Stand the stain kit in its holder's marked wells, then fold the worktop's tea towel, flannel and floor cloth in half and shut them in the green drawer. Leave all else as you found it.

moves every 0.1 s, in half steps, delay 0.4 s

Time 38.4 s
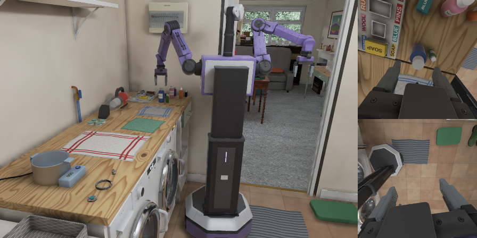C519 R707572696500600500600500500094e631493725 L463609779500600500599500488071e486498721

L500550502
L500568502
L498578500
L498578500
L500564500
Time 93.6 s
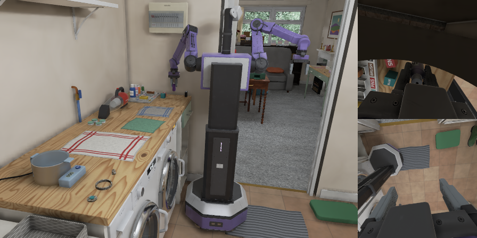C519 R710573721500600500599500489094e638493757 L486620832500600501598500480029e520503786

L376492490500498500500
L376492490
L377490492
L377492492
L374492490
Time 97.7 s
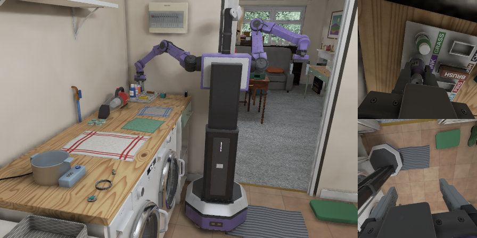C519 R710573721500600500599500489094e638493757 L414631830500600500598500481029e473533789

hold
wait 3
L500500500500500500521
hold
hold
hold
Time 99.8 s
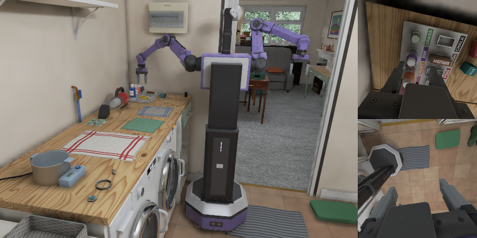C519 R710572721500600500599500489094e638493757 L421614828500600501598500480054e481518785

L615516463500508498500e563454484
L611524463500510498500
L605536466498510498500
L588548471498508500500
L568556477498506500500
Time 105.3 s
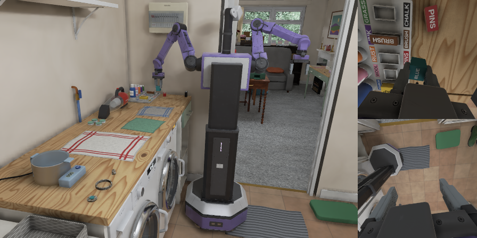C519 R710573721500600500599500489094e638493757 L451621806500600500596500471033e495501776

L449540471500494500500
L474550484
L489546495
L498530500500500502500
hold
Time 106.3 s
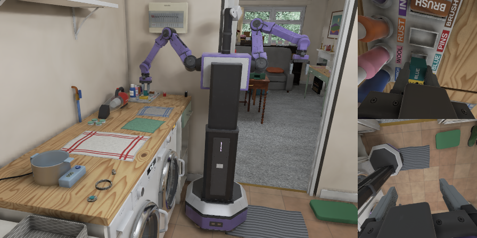C519 R710572721500600500599500489094e638493757 L430629795500600500598500479033e480509774

L500502500
L500506500
L500510500
L500512500
L502514500
L502514500
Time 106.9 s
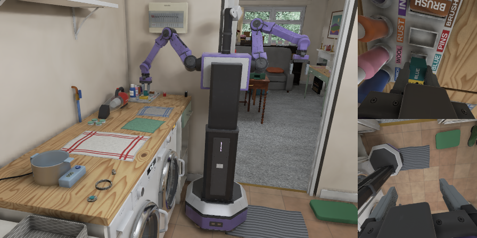C519 R710572721500600500599500489094e638493757 L430629795500600500598500479033e479509774

L502514500
L500514500
L500514500e499510510
L500512500e499508510
L500512500
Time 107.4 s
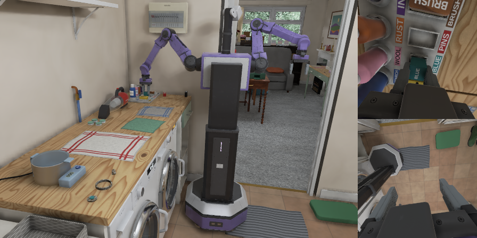C519 R710572721500600500599500489094e638493757 L430632795500600500598500479033e478511775

L500510500
L502508500
hold
L500500500
hold
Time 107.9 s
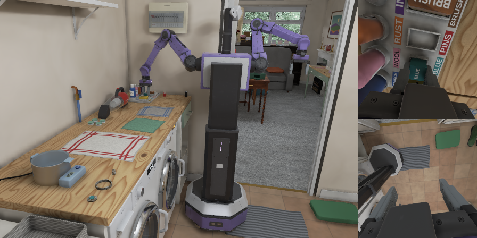C519 R710572721500600500599500489094e638493757 L430635795500600500598500479033e477513776

hold
hold
hold
hold
L502500500500500500514
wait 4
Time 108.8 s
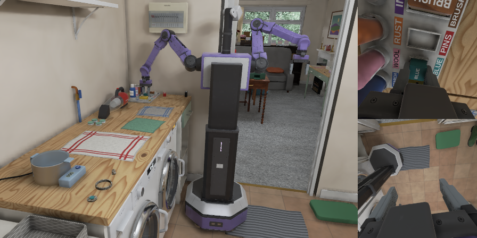C519 R710572721500600500599500489094e638493757 L430635795500600500598500479045e477513776

hold
L500482500
L500462500
L502438502
L509426507
L529436529500494500500
L549456549500488500500
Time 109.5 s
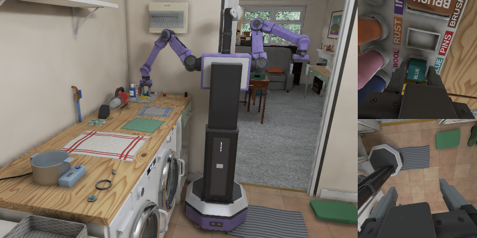C519 R710572721500600500599500489094e638493757 L431634795500600500598500479047e478511776

L565478568500484500500
L570494578500484500500
L574502581500484498500
L574504579500484498500
L576504579500484498500
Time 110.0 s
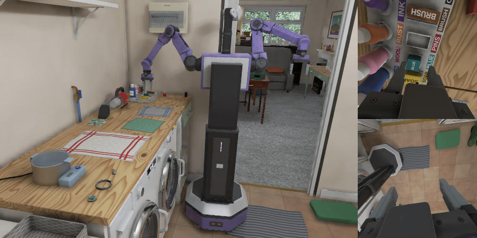C519 R710572720500600500599500489094e638493757 L436621800500600500599500483047e489504776

L576504579500484500500e558510542
L576508579500484500500e558514542
L574512575500484500500e554518541
L564526562502486500500e538524536
L551540547502490498500
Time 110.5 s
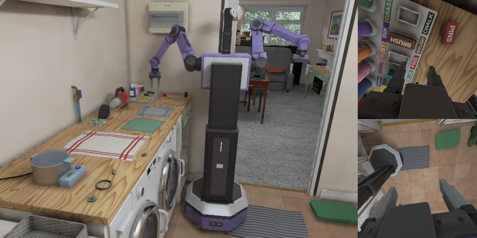C519 R710572721500600500599500489094e638493757 L453622818500600500600500497047e500505785

L535544529502494498500
L524538520500496498500
L513524509500498500500
hold
hold
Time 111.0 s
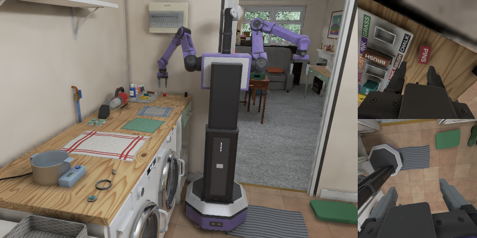C519 R710573721500600500599500489094e638493757 L465627830500600500600500506047e508510793

hold
hold
L500500500
L500510500
L500530502
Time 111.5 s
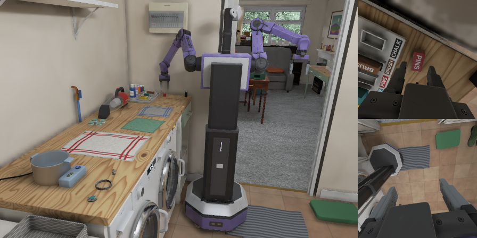C519 R710573721500600500599500489094e638493757 L467631832500600500600500507047e508512794

L500548502
L500558502
L500550500
L500532498
hold
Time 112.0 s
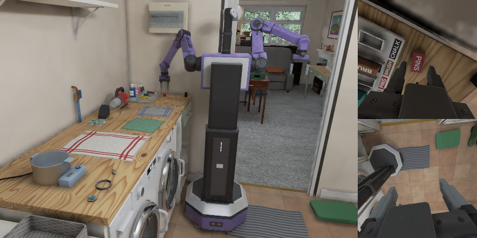C519 R710573721500600500599500489094e638493757 L467636832500600500600500507047e507514796

L500502500
hold
hold
L500500500500500498497
hold
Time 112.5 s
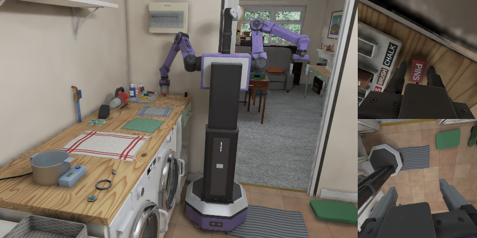C519 R710572721500600500599500489094e638493757 L467641832500600500600500507047e504518798

hold
L500498500502498500497
hold
L500500500500500500497
hold
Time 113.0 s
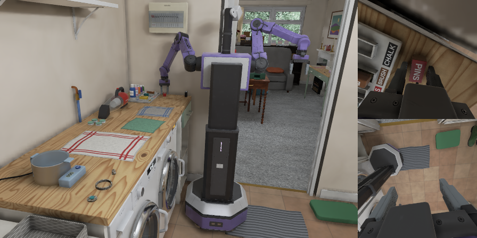C519 R710572721500600500599500489094e638493757 L467641832501600500600499507044e504518798

L500502500500500500497
L500500500
L500500500500500500497
hold
L500500500500500500497
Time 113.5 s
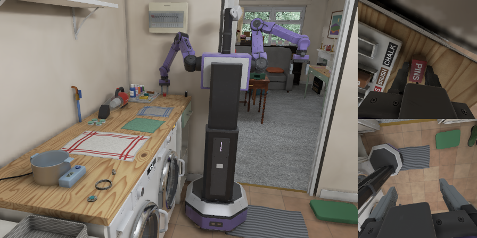C519 R710572721500600500599500489094e638493757 L467641832501600500600499507035e504518798

hold
L500500500500500500497
hold
L500498498500500500497
hold
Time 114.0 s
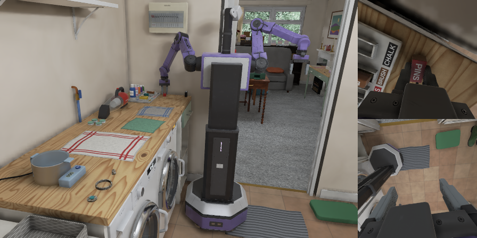C519 R710572721500600500599500489094e638493757 L467641832501600500600499507028e504518798

hold
L500500500
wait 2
L500480500
L500458498
L500430498
L498414496e533452469
L489416491500492500500
L480430484500482500500
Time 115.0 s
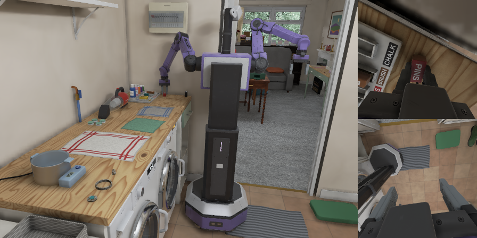C519 R710572721500600500599500489094e638493757 L467639832501600500600499507027e504516797

L472454481500468500500
L466474479498460500500
L461490476498456500500
L459496474498456500500
L459498472500456500500
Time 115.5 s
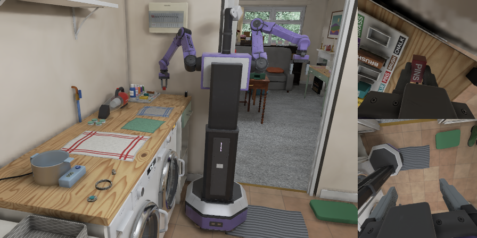C519 R710573721500600500599500489094e638493757 L465623830500600501599500516027e509508791

L461496474500456500500
L459496474500454500500
L459496474500454500500
L459498474500454500500
L459498472500456502500
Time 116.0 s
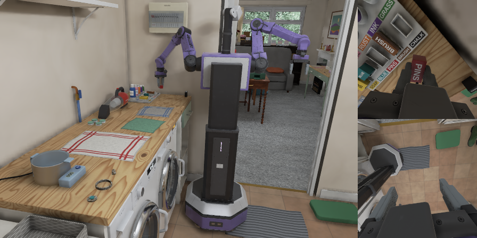C519 R710572721500600500599500489094e638493757 L456621824500600500589500546027e507508791

L459498472500456502500e491510507
L459498472500456500500
L459498472500454500500
L459498474500454500500
L459496474500454500500
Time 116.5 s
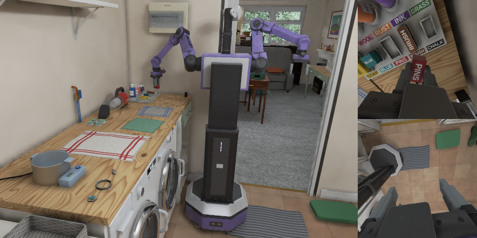C519 R710572721500600500599500489094e638493757 L448621819500600500569500573027e504510791

L461498474498456500500
L463502475498456500500
L466508477500458500500
L472526483500468500500
L481546486500480500500
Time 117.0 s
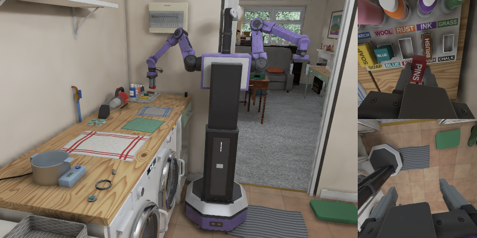C519 R710572721500600500599500489094e638493757 L440620814500600500544500590027e500512792

L487554491e477532516
L494548497
L498532498
hold
hold
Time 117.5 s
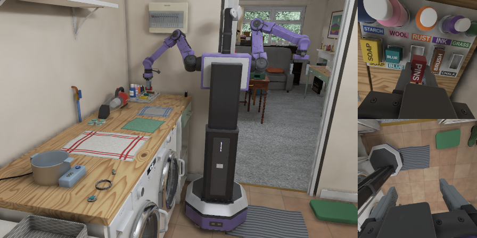C519 R710572721500600500599500489094e638493757 L434625810500600499521501598027e495517794

hold
hold
hold
hold
L502502502
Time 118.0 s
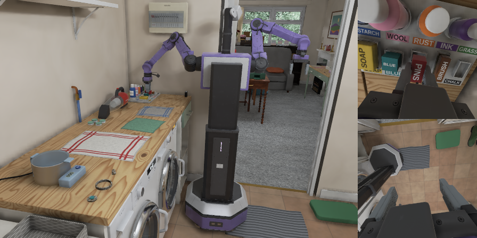C519 R710572721500600500599500489094e638493757 L433631809500600499521501598027e494519795

L502504500
L502508500
L500510500
L500512500
L500512500
L500512500
L500512500
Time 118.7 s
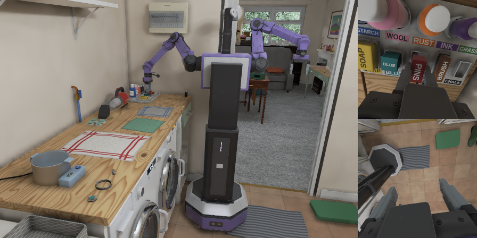C519 R710572721500600500599500489094e638493757 L434631809500600499521501598027e493520795

L500512500
L500512500
L500512500
L502512500
L502510500
